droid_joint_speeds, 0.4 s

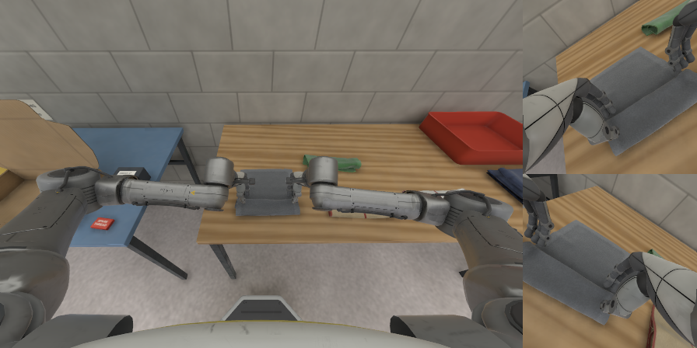R joints 43 51 -67 129 34 -80 85, 519 -122 68, -20 13 -97, 98 6 -20, 26, tips 15 29 134, 25 71 135, 6 72 136, -11 72 132. L joints 54 47 -79 127 33 -78 95, 519 67 66, -20 -13 -97, -98 7 19, 26, tips 15 -29 134, 25 -72 135, 7 -72 136, -11 -72 132. Torso joints 748. Base. Head 0 49. Camera 134 0 644, 66 0 -75, 0 -100 0

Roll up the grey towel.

[-0.34, -0.03, -0.17, 0.19, -1.06, -0.05, 0.21, 0.74, 0.000, 0.000, 0.000, 0.000, 0.000, 0.000, 0.000, 0.000, 0.000, 0.000, 0.000, 0.000, -0.26, -0.05, -0.21, 0.18, -1.00, -0.25, 0.27, 0.74, 0.000, 0.000, 0.000, 0.000, 0.000, 0.000, 0.000, 0.000, 0.000, 0.000, 0.000, 0.000, 0.000, 0.000, 0.000, 0.000, 0.00, 0.00]
